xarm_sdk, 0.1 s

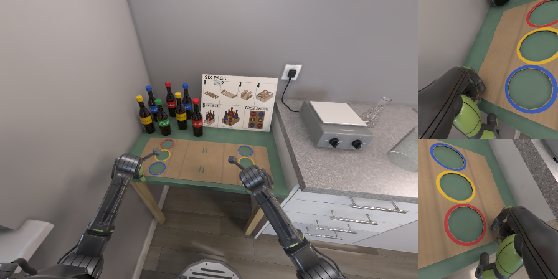R 454 -153 0, -2 4 -100, 71 -70 -4, 28, tips 16 18 106, 16 78 108, 6 44 74, -10 40 66, -22 39 59. L 456 363 1, -3 -4 -100, -69 -72 5, 28, tips 16 -18 107, 16 -77 108, 6 -44 74, -10 -40 66, -22 -39 59. Base. Head 6 45. Camera 101 8 627, 70 8 -71, 11 -99 0
right.set_servo_cartesian([454.0, -153.5, 0.5, -177.5, -0.7, 45.4])
right.set_gripper_position(248)
right.move_thumb(16.4, 17.6, 106.3)
right.move_index(15.9, 77.6, 107.9)
right.move_middle(6.5, 43.7, 73.8)
right.move_ring(-9.8, 40.0, 65.8)
right.move_little(-21.6, 39.4, 59.2)
left.set_servo_cartesian([456.3, 362.9, 1.4, 176.9, -0.4, -44.0])
left.set_gripper_position(248)
left.move_thumb(16.1, -17.5, 106.7)
left.move_index(15.9, -77.3, 108.1)
left.move_middle(6.4, -43.7, 74.0)
left.move_ring(-10.1, -40.0, 66.2)
left.move_little(-21.7, -39.4, 59.5)
base.move(0.0, 0.0, 0.0)
head.move(6.1, 44.9)

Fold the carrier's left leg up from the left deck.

right.set_servo_cartesian([454.7, -154.1, 3.5, -176.3, -0.3, 45.9])
right.set_gripper_position(228)
right.move_thumb(16.5, 17.4, 106.2)
right.move_index(16.7, 72.1, 108.9)
right.move_middle(6.5, 43.7, 73.9)
right.move_ring(-9.9, 40.0, 65.9)
right.move_little(-20.6, 39.4, 59.6)
left.set_servo_cartesian([455.8, 364.9, 4.3, 176.2, -0.1, -43.9])
left.set_gripper_position(259)
left.move_thumb(16.0, -17.4, 106.7)
left.move_index(15.3, -80.0, 109.9)
left.move_middle(6.4, -43.8, 74.1)
left.move_ring(-10.2, -40.0, 66.4)
left.move_little(-21.4, -39.4, 59.6)
